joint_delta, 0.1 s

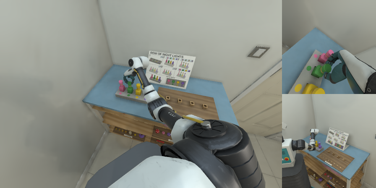R joints 41 14 78 35 -89 -35, 605 -270 152, 0 0 -100, 79 61 0, 26, tips 15 27 124, 24 68 126, 7 68 125, -10 41 58, -21 40 53. Torso joints 440. Base. Head -32 49. Camera 60 -45 680, 56 -34 -76, -52 -85 0

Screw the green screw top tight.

R446436576270552779485t502518495i498490498m500492497r499501499l500500500 B500500500
